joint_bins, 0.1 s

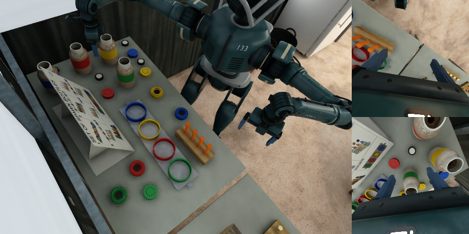R joints 135 82 -120 92 96 -105 -123, 388 -506 232, -1 0 -100, -74 -68 1, 80. L joints 108 66 -86 119 106 -104 55, 369 278 242, 0 0 -100, 0 100 0, 110. Torso joints 353. Base. Camera 923 165 996, -49 -20 -85, -54 83 12

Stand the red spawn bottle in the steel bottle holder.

123 127 128 111 125 131 125 185 128 128 128 128 128 128 128 255 128 128 128 128
